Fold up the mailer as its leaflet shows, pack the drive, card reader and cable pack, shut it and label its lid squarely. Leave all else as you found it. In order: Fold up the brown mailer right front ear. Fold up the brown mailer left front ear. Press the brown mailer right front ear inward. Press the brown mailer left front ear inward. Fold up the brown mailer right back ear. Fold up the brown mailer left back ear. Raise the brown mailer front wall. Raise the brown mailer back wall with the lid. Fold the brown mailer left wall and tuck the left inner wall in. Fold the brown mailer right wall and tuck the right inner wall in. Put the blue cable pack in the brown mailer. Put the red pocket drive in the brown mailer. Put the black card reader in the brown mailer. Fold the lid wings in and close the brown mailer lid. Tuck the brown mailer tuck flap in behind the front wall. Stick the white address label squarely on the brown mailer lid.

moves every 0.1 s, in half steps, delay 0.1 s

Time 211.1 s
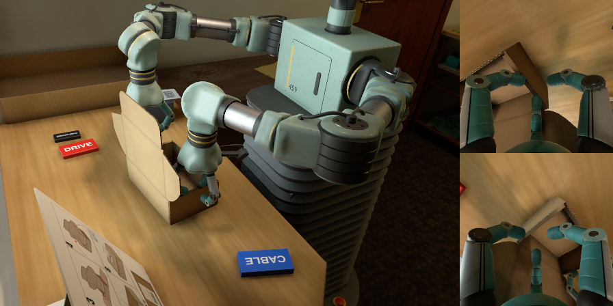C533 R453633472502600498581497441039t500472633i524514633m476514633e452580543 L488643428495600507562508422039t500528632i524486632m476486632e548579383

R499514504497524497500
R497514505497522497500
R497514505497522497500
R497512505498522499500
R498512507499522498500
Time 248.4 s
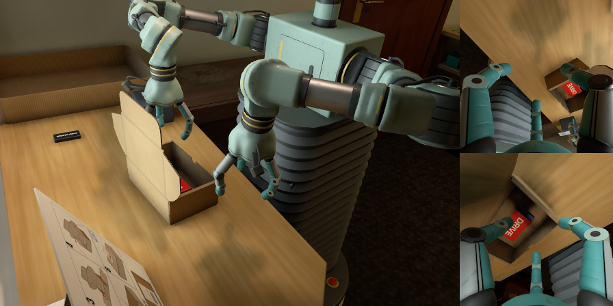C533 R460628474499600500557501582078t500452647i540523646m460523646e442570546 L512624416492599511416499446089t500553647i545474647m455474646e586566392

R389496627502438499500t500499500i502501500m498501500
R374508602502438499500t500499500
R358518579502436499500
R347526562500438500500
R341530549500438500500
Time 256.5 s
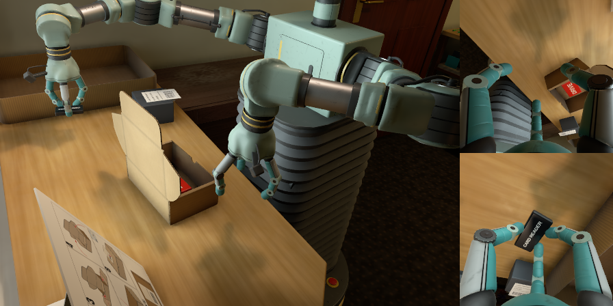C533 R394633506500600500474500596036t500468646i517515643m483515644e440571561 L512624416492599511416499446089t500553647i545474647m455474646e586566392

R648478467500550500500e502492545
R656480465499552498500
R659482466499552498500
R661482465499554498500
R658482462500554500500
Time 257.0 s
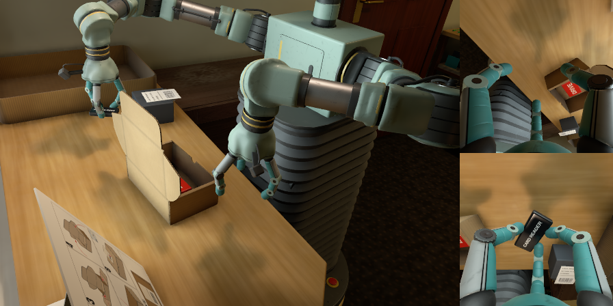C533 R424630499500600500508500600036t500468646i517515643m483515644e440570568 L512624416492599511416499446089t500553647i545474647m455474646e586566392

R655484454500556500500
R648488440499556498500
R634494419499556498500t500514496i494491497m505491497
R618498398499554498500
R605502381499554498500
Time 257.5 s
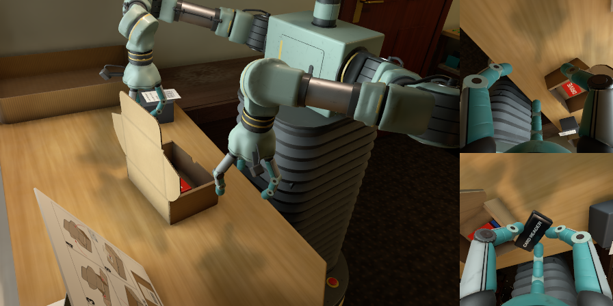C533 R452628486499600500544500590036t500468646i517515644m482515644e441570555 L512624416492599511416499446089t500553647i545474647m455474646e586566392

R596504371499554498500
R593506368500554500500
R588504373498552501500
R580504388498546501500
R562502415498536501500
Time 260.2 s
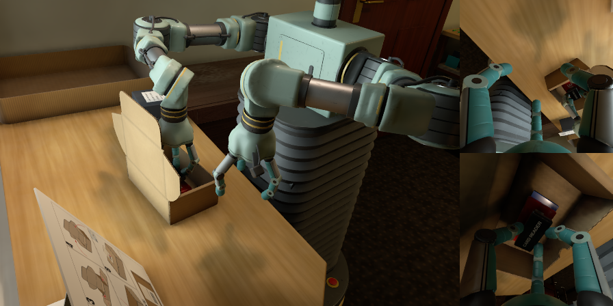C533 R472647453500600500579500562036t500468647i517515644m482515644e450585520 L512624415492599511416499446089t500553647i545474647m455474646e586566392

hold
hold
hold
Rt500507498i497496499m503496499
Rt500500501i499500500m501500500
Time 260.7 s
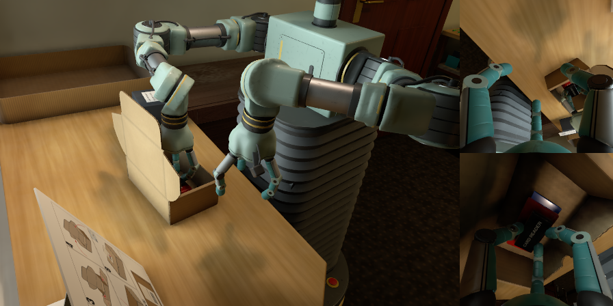C533 R472650453499600500579501562036t500468646i517515644m482515644e450586520 L512624416491599511416499446089t500553647i545474647m455474646e586566392

Rt500498500i501501500m499501500
Rt500497500i503501500m497501500
Rt500496500i504501500m496501500
Rt500491500i511504501m489504501
Rt500490501i515504502m486504502
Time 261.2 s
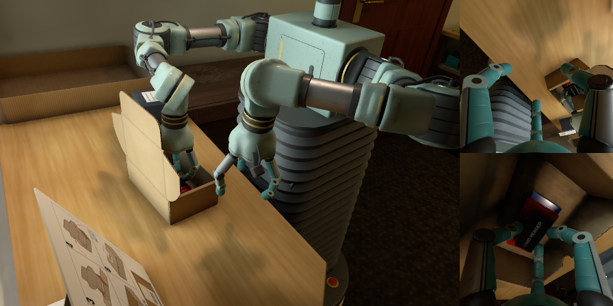C533 R472650453499600500579501562045t500465646i522518644m478518644e450586520 L512624415491599511416499446089t500553647i545474647m455474646e586566392

Rt500489501i512502502m489502502
Rt500493500m493501501
R501500504t500502499i505500501m494501501
Ri505500501m493501501
Rt500505500i506501501
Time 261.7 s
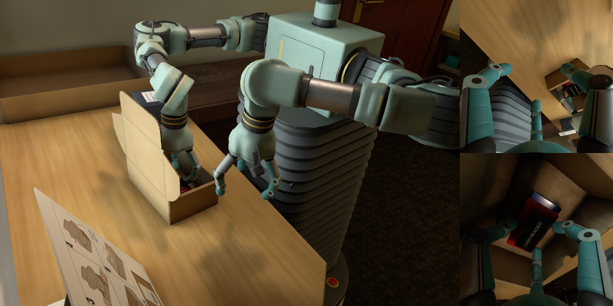C533 R472650453500600500579500562062t500457646i531519646m468519646e450586519 L512624416492599511416499446089t500553647i545474647m455474646e586566392

Rm494501502
Ri505501502
R501494504
R501484504i504501501
R501462504i503501501
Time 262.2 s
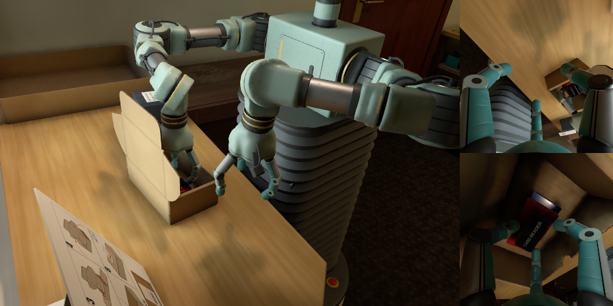C533 R472649453500600500579500562065t500461646i536520647m464520647e450585520 L512624416491599511416499446089t500553647i545474647m455474646e586566392

R503430505i500501500m500501500
R506404509i497500499m503500499
R509390510
R508404508
R506436507
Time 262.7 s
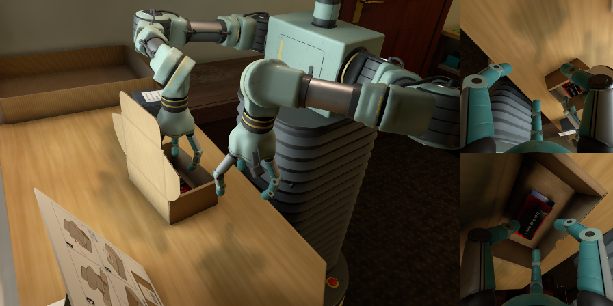C533 R473635454500600500579500562064t500461646i535520647m465520647e451574521 L512624416491599511416499446089t500553647i545474647m455474646e586566392

hold
hold
hold
hold
hold
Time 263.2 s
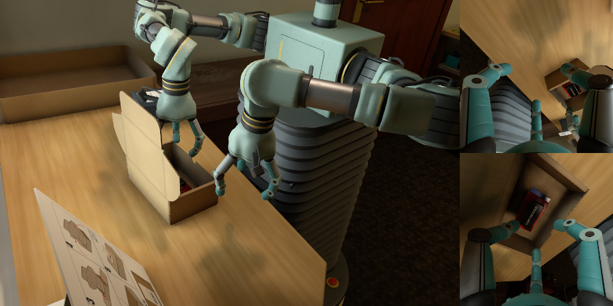C533 R474629454500600500579500562064t500461646i535520647m465520647e451572521 L512624415492599511416499446089t500553647i545474647m455474646e586566392

R485494529498500499500
R467492561495498497500
R445488595493496496500
R431484620492494494500e445516635
R424482634492494492500e450516652
R421482639492492492500
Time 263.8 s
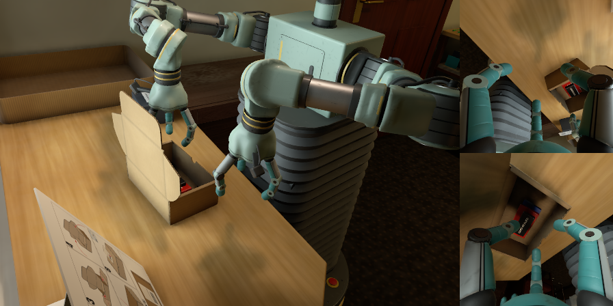C533 R465627468502600496577501563064t500461646i535520647m465520647e443573541 L512624416491599511416499446089t500553647i545474647m455474646e586566392

R421482639490492494500
R423482637490492494500
R430484626492494494500
R442486609495496495500
R461490572497496497500
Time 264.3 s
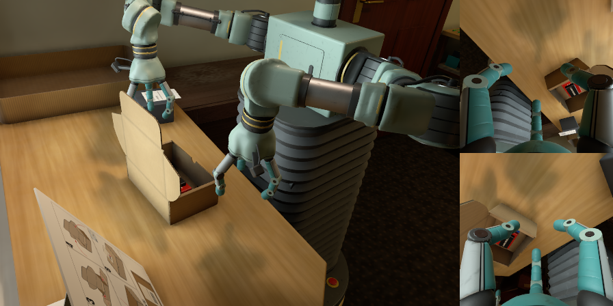C533 R450624494507599490574502567064t500461646i535520647m465520647e439575572 L512624416491599511416499446089t500553647i545474647m455474646e586566392

hold
R493496514
R499498504500500500500
hold
hold
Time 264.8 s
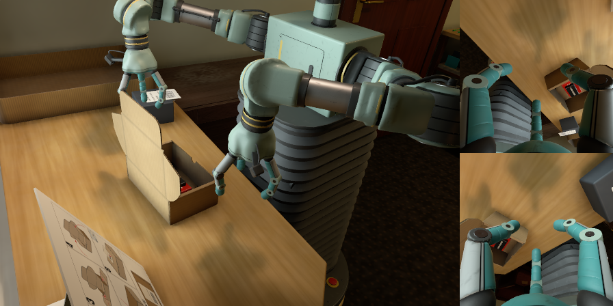C533 R446624500508599489573501568064t500461646i535520647m465520647e440575577 L512624416492599511416499446089t500553647i545474647m455474646e586566392

R493486488491488498500t500504500i496498500m503498500 L487486497505512509500t500496500i497502500m504502501
R484476471482474496500t500512500i490494500m510494500 L469474492509526516500t500489500i490506500m511506501
R473462453471458493500i490494500m510494500 L450462482514542527500t500489500m511506500
R466454441463448491500t500512500i490494500m510494500 L434454478518552535500t500488500i490506500m510506500
R460448434458442489500t500501500i498499500m502499500 L427448476520558538500t500488500i489506500m511506500
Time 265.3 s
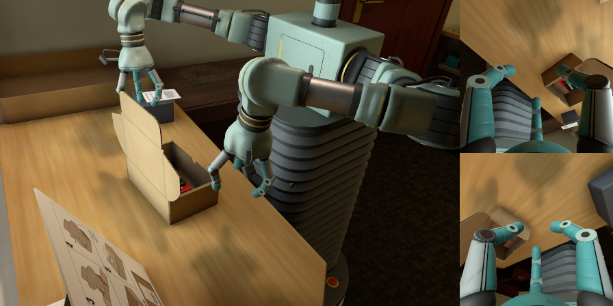C533 R443620496513597481563507578044t500471646i527515647m473515647e440575576 L507620414485597518409493458069t500543647i537478647m464479647e585567391

R457446433454438490500t500504499i494497498m506497498 L423446477521562540500t500488500i489507500m511506500
R457444431454438490500t500503500i497498500m503498500 L421444476522562542500t500487500i489507500m511506500
R457446431454438490500i496498500m504498500 L421446476522564542500i492505500
R456444429454438490500t500503501i498498501m502498501 L421446476522562544500t500495499i493504498m506504498
R456446429454438490500t500503499i496498499m504498499 L422446477522562542500t500497500i496502500m503502500
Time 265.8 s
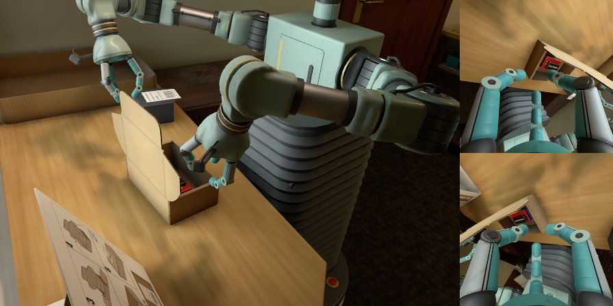C533 R435610481533587463528528592032t500477646i521512646m479512646e439576566 L491610410472587541404472496036t500526647i523487647m477487647e575570393

R462452436458444490500t500508497i490494496m510494496 L430452479519556539500t500496499i495503498m505503498
R472464443463452493500t500499500i499500500m501500500 L439464487517548533500t500492497i490505496m509505496
R501502450474468497500t500498501 L452502513511532524500t500498499i497501499m502501499
R529542453 L461542539t500495498i494504497m506503498
R545570459m498501501 L471570553t500501501i501499501m498499501
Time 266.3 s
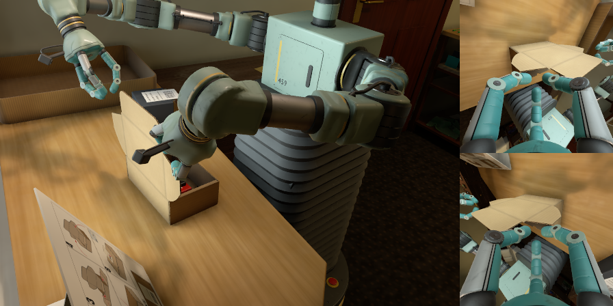C533 R430604469551574457500550587025t500479646i517510646m482510646e440577550 L477604408471574560416450521021t500520645i515491644m484491644e560573397

R545576465501504498500 L478578551502498499500t500496499i495503498m505503498
R528560480518532483500 L490560532513470478500t500504502i505497503m495497503
R509540495537560467500 L499540513524442456500
R500522508545576459500 L506522500529424447500t500504502m495497503
R499512513543578458500 L512512497529420447500
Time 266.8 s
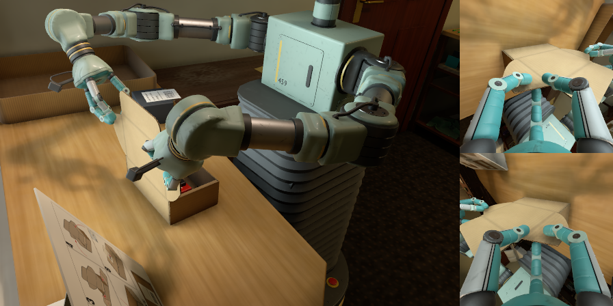C533 R435616463552574456520540590027t500478646i519511646m481511646e439585551 L474616414470573561408460503025t500521646i517490646m482490646e561580396

R506508515533576462500 L516508500528424457500
R512506515524572467500 L519504507527428468500
R519504516515570471500 L520504513523430479500
R523504515508566475500 L520502520521434486500e569518478
R526502512503564479500 L518502522520436490500i500497500e571514481
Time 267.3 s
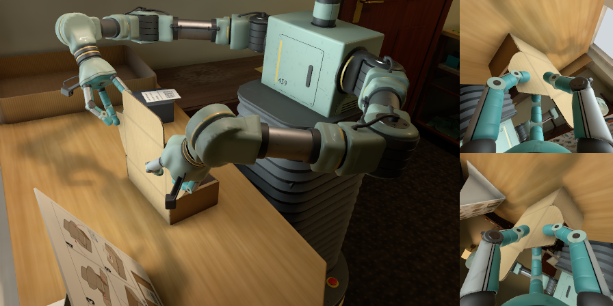C533 R436618466544571446568512572028t500478646i519509646m480513647e438590563 L476618415458571556413487452028t500522647i519491646m481488647e572583391

R527502507501560479500i500503501m501497500 L515502525521440494500e564510485
R527502501500552477500 L509502527521448494500m500502499e545512490
R526502497500540475500i499504501m501496499 L505502526524458496500i500496501e531512494
R523504492498530476500 L500502525524468496500i499495501m500503499e514518496
R520504490498524476500i498505501m501496499 L496504524526476495500e506516498
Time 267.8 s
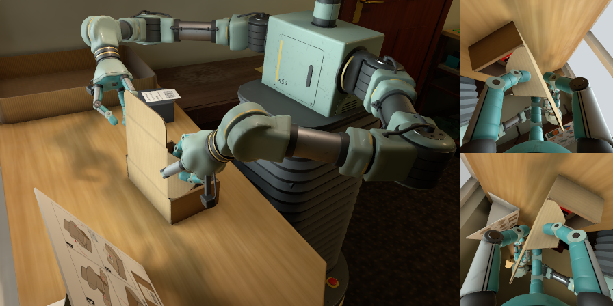C533 R440619466532567433590500543028t500478646i520508646m481513647e438595573 L478619419443567548436499423029t500522647i520492646m481488647e583585389

R519504487502522475500i498506501m501496499 L494504522525478491500i498494501e494518500
R519502487505522474500e500508492 L491504521526478489500i498493501e488510501
R515502488509524473500i498507500e499510488 L491502519525476485500m501503500e487506499
R514502490509522473500i498506500e499508490 L494502516524478483500i498493501
R509500494507516480500i498506500e500506492 L495498512517484487500i498494501m502502500
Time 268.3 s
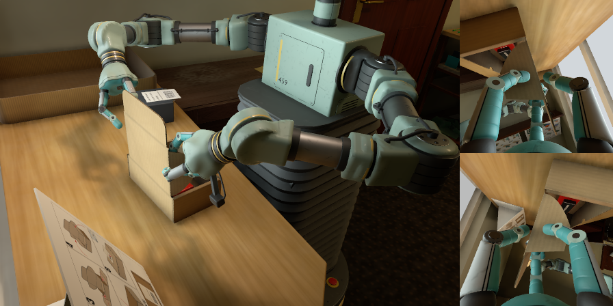C533 R443620464532563429594483528028t500478646i520510647m481510646e439597573 L476620422439563549450517415029t500522647i520489646m480490647e583586389

Re500504492 Li498494501
hold
hold
Ri497503500 Li497495500m501501499
R504496499500500500500m500500501
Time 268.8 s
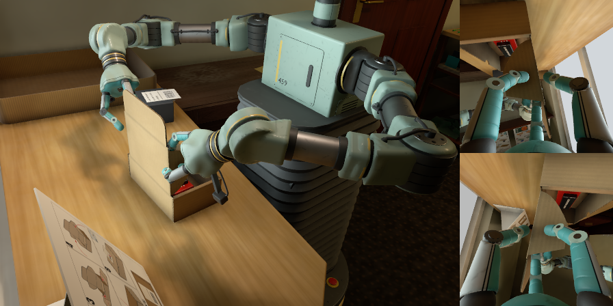C533 R444620464533562429594476523028t500478646i520513647m481509646e439598573 L476620423439563549455524414028t500522647i520488647m481490647e582586389

Ri497502500
Rm500501500 Li497496500
Rm500501500
R507496502499498502500 L506496507
R515494509497494505500i497501500 L514494515497500505500i497497500
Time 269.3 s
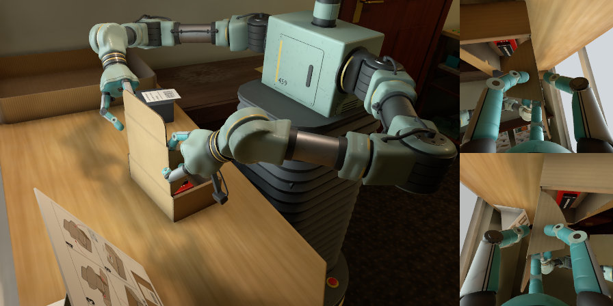C533 R444620464533562429594476522028t500478646i520512647m481510647e439597573 L476620423439563549455524414028t500522647i519488647m481489646e582586389

R520490513496490507500 L520490522493500506500m501501500
R521486517496492507500 L523486523494500508500
R521482515496494507500i497501499 L520484522495500505500m501500500
R518482514495498505500 L519482516495500505500i497498499
R517484510i497500499 L514484515
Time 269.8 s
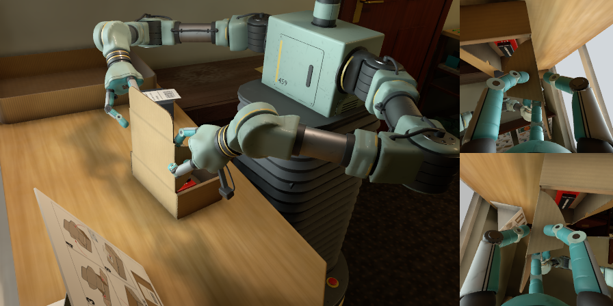C533 R447618466533562429594481527028t500478646i519512647m481510647e439597576 L479618426437562547454520413028t500522647i519488647m481489647e587585389

hold
L506492507499500502500
R505496503
hold
Li497499500m500500499
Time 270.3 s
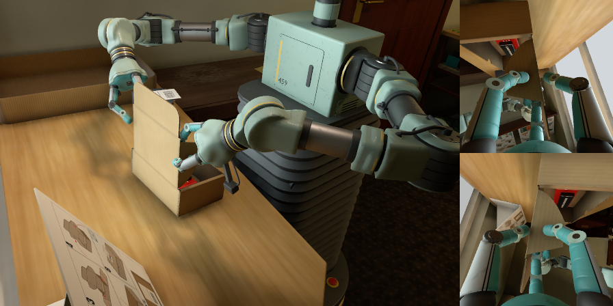C533 R448617467533562428594482527027t500478646i519511647m481510647e439597577 L481617427436562546454518413028t500522647i519488647m481489647e588584389

Ri498501500
Rt500505500i495498500m505498500 Lt500495500i495503500m499500500
hold
Ri495497500m505498500 L501498502t500495500i495504500m499499501
Rt500501499i496499498m502499498 Lt500499499i496501498m502500499
Rt500504498i492497496m506497496 Lt500495498i491504496m508504497
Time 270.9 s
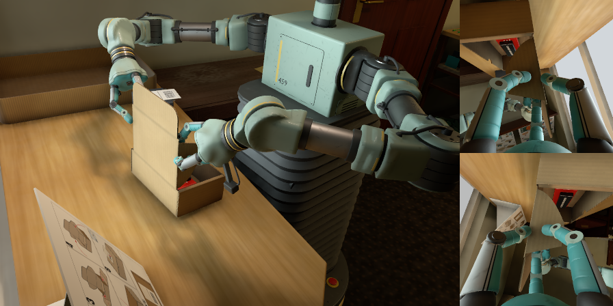C533 R448617467533562428594482527022t500481647i518509648m484509647e439597577 L481617427436562546454517413023t500517647i518492647m480489647e588584389

Rt500508496i488495493m510494494 Lt500492496i487505494m512507495
Ri488495494m511494494 Lt500492496i487505494m512507495
Rt500505498i493499498m507496497 Lt500495498
R502496501498500501500m508496496 Li491501497
Ri494502499m509495496 Li493499499
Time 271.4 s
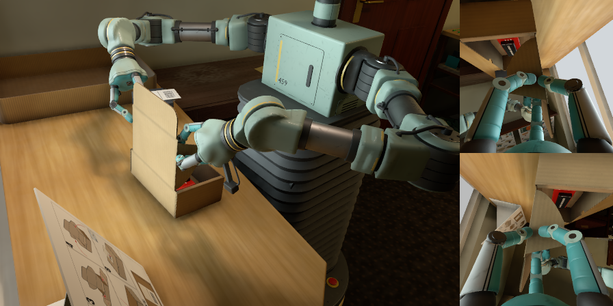C533 R448617467532562429595482527016t500484645i514505645m485509646e439597577 L481617427436562546454517413011t500511644i511499643m484492645e588584389

Rt500505498i493501498m511494495 Lt500496498i494498499
Ri492501498m511493495 Li495497499m510506495
Ri492502498m511493494
Ri491502498 Lm509507495
Rm510493494 Li494496499
Ri491503498
R504496501498500501500 L503498503501500502500t500496498i494496500m509507495
R507498504493500506500 L508500506498500507500m509508495
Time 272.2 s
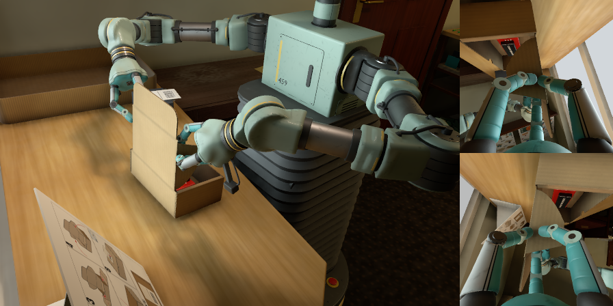C533 R448617467532562429595482527015t500485645i514505645m485508646e439596577 L481617427436562546454517413011t500511644i511499643m484492645e588584389

R515504510487500514500m510493494 L516504512490500515500
R528512521476500527500i491498497m510495495 L527514524479500528500i495495500
R539520531467500538500i492498496 L537520531469500539500
R545524536460500546500 L543528538465500547500
R547528535459500546500 L544530540463502549500m510508494
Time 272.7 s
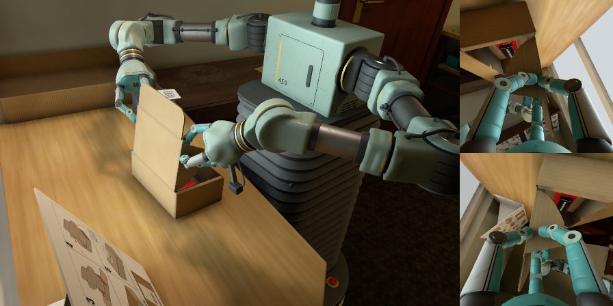C533 R452619470523557421596501528014t500485645i513504644m485507646e441600587 L484619429427557538453499412010t500510643i510499643m483493646e597586388

R544532532459498546500i493500498m511496494 L542534541463502549500t500499500i494498498m511503496
R541538528460498546500 L539538537463504549500e552600509
R538542525460498546500i494502499m511496494 L534542534463502549500e548624516
R535546522460498546500 L531544529463502549500t500498499i493498498m512504495
R529544517463498541500 L523542525466500544500e544632532
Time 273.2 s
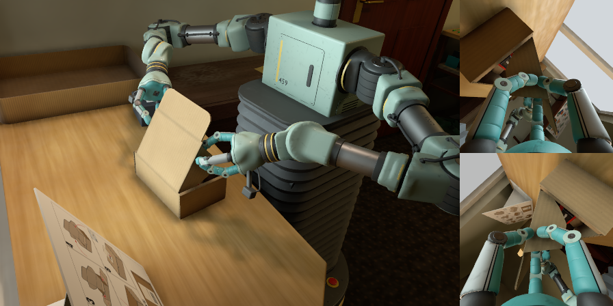C533 R459627476505537407588542522012t500486644i512503643m485507646e448611601 L492627436410537525460458418009t500509643i509499643m483492646e608604390

R524540512468498535500 L515538519473502538500e539638544
R519536509473498530500i494503499 L510534516475500531500e535642553
R516532506478498527500 L509532510479500528500e534634559
R511524503484498519500 L506524507e524600550
R508516500m510494494 Le512558530
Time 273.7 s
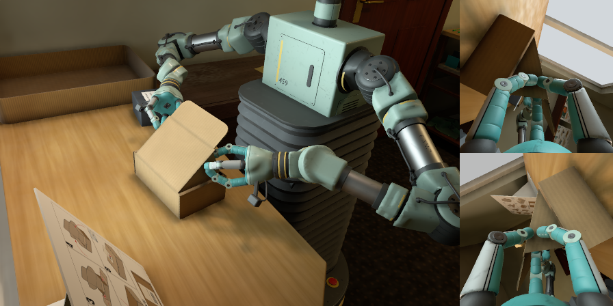C533 R462632479500521402577562513013t500486644i512503643m485508646e455623607 L495633439404521520471439427009t500509643i509499643m483492646e616629399

L501508502497500505500
L498504501
Rt500504498i493505500m510494495
hold
L499502502i495499499m511505495
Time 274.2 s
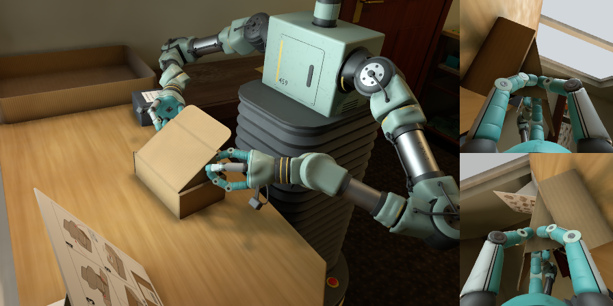C533 R462634479500518402575565512013t500486644i512502643m485507646e456625607 L495634439404518520473436428009t500509643i509499642m483492646e617632401

L510510514495500505500t500503501i500496500m507502496
L523516523489500511500t500513503i509491503m498497499e528568550
L525518522490500511500t500519504i516487504m492494500e529570554
Ri493505499m509492494 L518512514494500508500t500519504i517486505m492493501e521550540
Li515487504m492494501e510528522
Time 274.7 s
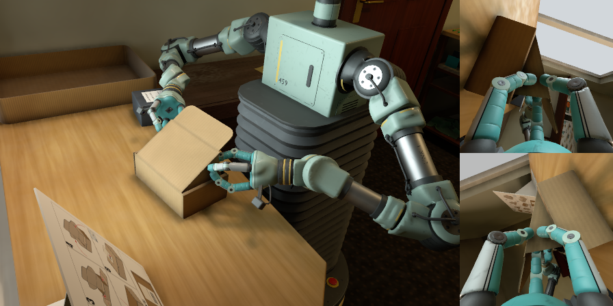C533 R463634479500518402575565512012t500486644i512503644m486507646e456625607 L498635442403514519477431431032t500526646i519493644m478487646e621641408

L506504500t500504500i512488503m497498500
L506504498i511487503e505512511
Ri493506499 L506504500t500499500i511487503e505510511
L509500502i510486503e505512511
L514498507i510485503e507510511
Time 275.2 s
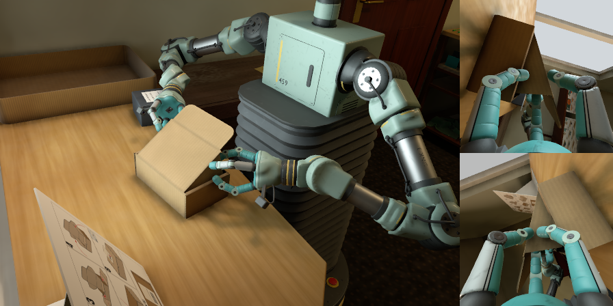C533 R462634479500518402575565512012t500486644i512503644m486507646e456625607 L499635442403512519478430432041t500529647i524490645m475485646e622643410

Ri494506499m509492494 L519496507i510485503e511510511
Rt500502499i494501498m510497495 L520494507i510486503e513506511
L525494493i509487502e525488502
L531492475503500495500e536464488
Rt500502499i494501498m511496495 L533486452512500484500i508491502e540422463
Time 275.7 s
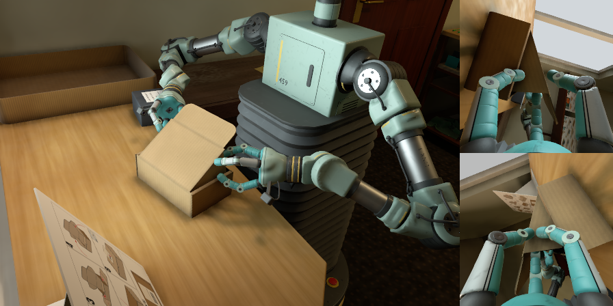C533 R463634479500518402576564512009t500488643i511501643m486506645e456625606 L503633443403513519478430432045t500529647i527481647m475485646e626642411

Rt500502500 L532476435523500471500i504495501
L524460425531500461500i496507500
L516464442526500466500i493510499
Ri493502499 L510474466i493510498
Rt500501500m511496495
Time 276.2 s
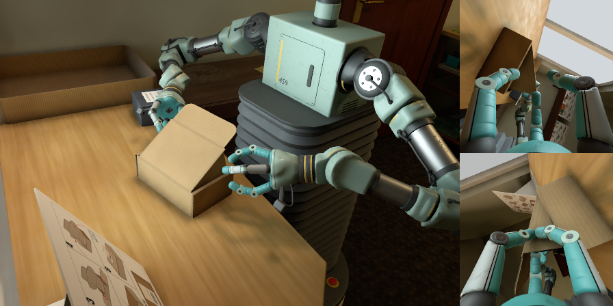C533 R462634479500519402576564512008t500490643i510501642m486506645e456625606 L508629431406528522466447423046t500529647i529481648m474485646e630621401

L503494497
Li499501500
R502498499500500500500i494502498
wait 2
Rt500502499i493501498m512495495
R501498502t500501500i495502499m511496496 L501494498501500498500
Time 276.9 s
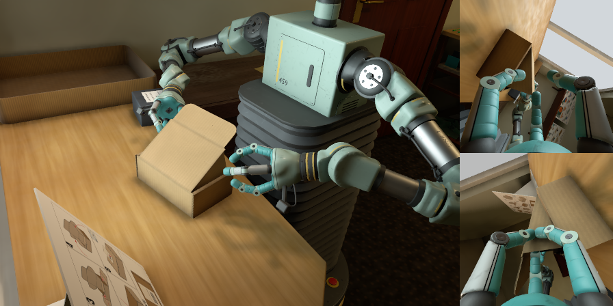C533 R462634479500519402576564512007t500490643i510500643m486506646e456625606 L508628430407529523465449422043t500529647i525485647m474485646e631620401

Ri494502499 L503486487508500492500
L501476481512498482500
Rt500499500i496503499m509497496 L491470490513492472500
Rt500498501i498504500m507498497 L481466505513486463500
Rt500495503i504506503m501502500 L469462523512478453500
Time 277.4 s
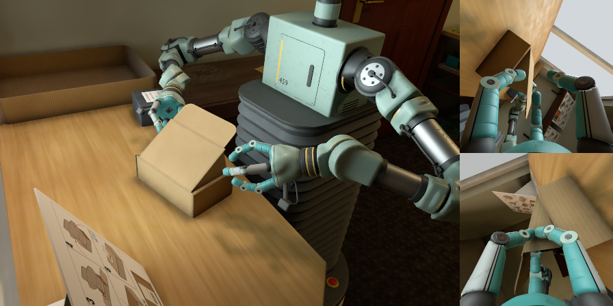C533 R462634479500519402576564512008t500489644i510500643m486506647e456625607 L507624428411540522461459417043t500529647i525485647m474485646e626617397

Ri505507504 L460460529510472446500
Ri505508505 L459460532510472444500
Ri504508504 L471470524508478459500
Ri502508503m503500499
Ri501508502m504500499
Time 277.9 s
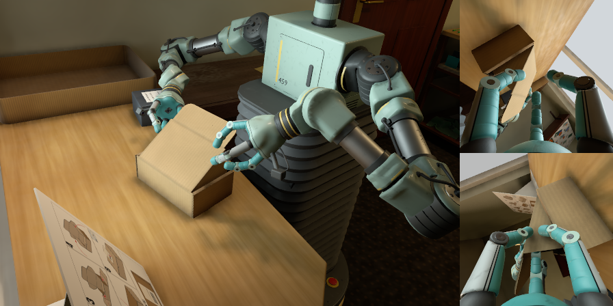C533 R462634479500519402576564512016t500485647i515505647m484508648e456625607 L500619433424564513465477409043t500529647i525485647m474485646e598612391

Ri500508502
Ri500508501m505499498
Ri499507501
Ri498506500m506498498
L499496502501498496500
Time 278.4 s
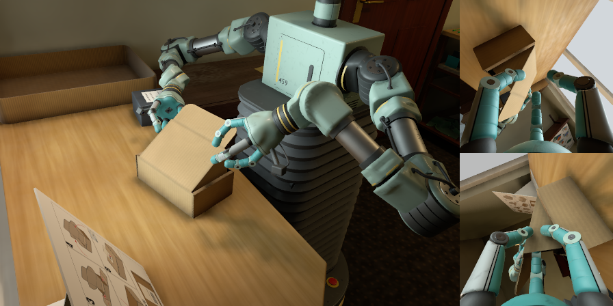C533 R462634479500519402576564512017t500485647i515508648m485509648e456625607 L501619433425565512465477409043t500529647i525485647m474485646e597612391

Ri497506500m507497497 L492490508503494487500
L479482516503488474500
Ri496505499 L465476526508480459500
Rm507497496 L456472537508474446500
Ri495505499m508497496 L450472544511470439500
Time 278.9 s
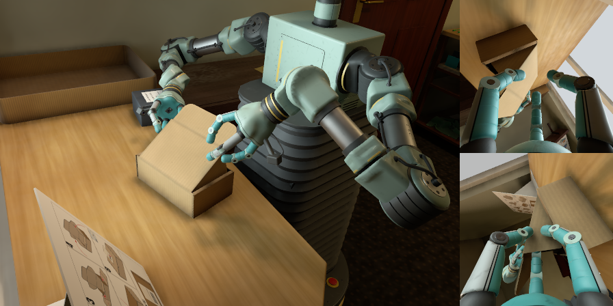C533 R462634479500519402576564512017t500485647i516508647m485509647e456625607 L496617436438578509470487405043t500529647i525485647m474485646e580603390

Rm508496496 L447474549512468435500
Ri494504499 L446480554512468435500
R502498501m509496496 L446488560512468435500
L445496566510468435500
Ri493504499m510495496 L444502571510468435500
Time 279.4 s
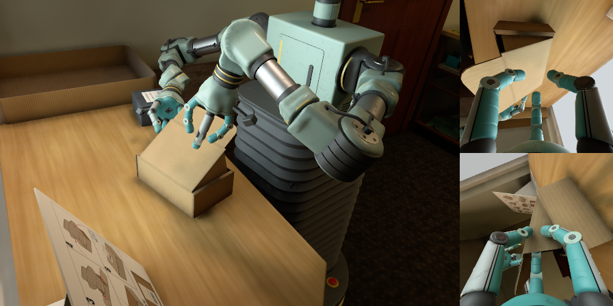C533 R462634479500519402576564512017t500485647i515508647m485509647e456625606 L486614446476597507490505401043t500529647i525485647m474485646e550585401

Ri493504498m510495495 L444508577512468437500
Rm511495495 L448514578511468439500
Ri493504498 L456516574510472446500
Ri493504498m512495494 L467520563508478459500
L487526545505486474500
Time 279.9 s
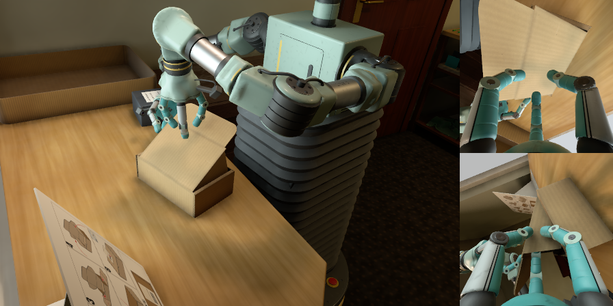C533 R462634479500519402576564512016t500485647i514508647m485508648e456625607 L477617461514598513513512402043t500529647i525485647m474485646e528578420

Ri492503498m513495494 L503530528
L510522514
hold
Rm514495493
Ri492503498
